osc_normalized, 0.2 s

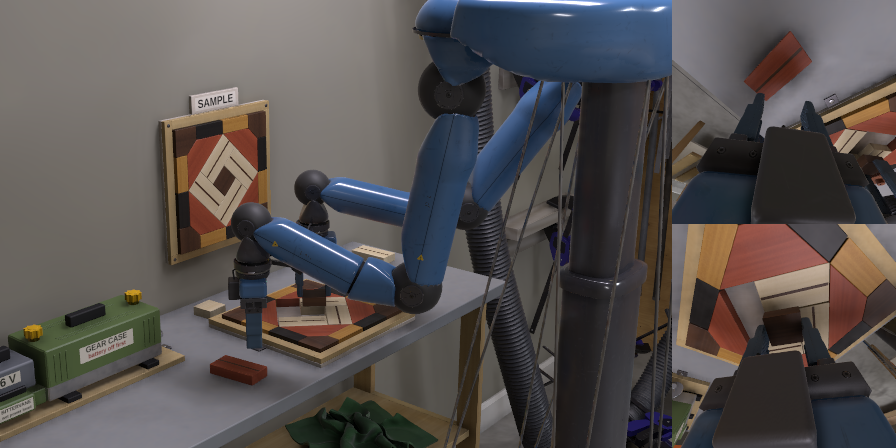R 466 133 73, 0 -1 -100, -72 -69 1, 48. L 395 386 73, 1 0 -100, 72 -70 1, 54. Base. Camera -868 1646 852, 61 -73 -30, -76 -64 0

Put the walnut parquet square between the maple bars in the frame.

[-0.036, 0.054, -0.036, 0.006, -0.001, 0.039, 0.17, 0.000, 0.000, 0.000, 0.000, 0.000, 0.000, -0.14, 0.000, 0.000, 0.000]
